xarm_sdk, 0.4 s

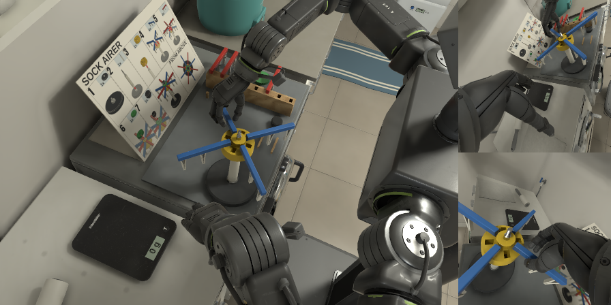R 457 -16 234, -14 12 -98, 65 76 0, 21, tips 13 23 105, 20 55 106, 5 56 106, -8 33 55, -18 33 49. L 337 306 343, -6 5 -100, -82 57 8, 81, tips 13 10 103, 18 -89 104, 3 -90 105, -11 -90 102, -24 -88 86. Base. Camera 264 512 939, 18 -52 -83, -91 -42 7
right.set_servo_cartesian([457.2, -16.3, 233.8, 179.7, -10.8, 139.8])
right.set_gripper_position(217)
right.move_thumb(12.6, 22.5, 104.6)
right.move_index(19.9, 55.5, 105.7)
right.move_middle(5.2, 55.9, 105.8)
right.move_ring(-8.1, 33.3, 54.9)
right.move_little(-17.8, 32.9, 49.5)
left.set_servo_cartesian([337.0, 305.5, 343.5, 175.2, 0.4, -124.9])
left.set_gripper_position(850)
left.move_thumb(12.6, 10.4, 103.3)
left.move_index(17.7, -89.1, 104.2)
left.move_middle(3.3, -89.6, 105.2)
left.move_ring(-10.5, -90.1, 102.1)
left.move_little(-23.7, -87.9, 85.7)
base.move(0.0, 0.0, 0.0)

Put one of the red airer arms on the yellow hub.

right.set_servo_cartesian([497.4, -81.9, 261.4, 179.7, -8.8, 129.3])
right.set_gripper_position(222)
right.move_thumb(12.7, 22.6, 104.6)
right.move_index(19.9, 55.6, 105.7)
right.move_middle(5.2, 56.0, 105.8)
right.move_ring(-8.1, 33.4, 55.5)
right.move_little(-17.3, 33.1, 49.4)
left.set_servo_cartesian([337.0, 305.7, 343.5, 175.2, 0.4, -124.9])
base.move(-0.1, 0.0, 0.0)
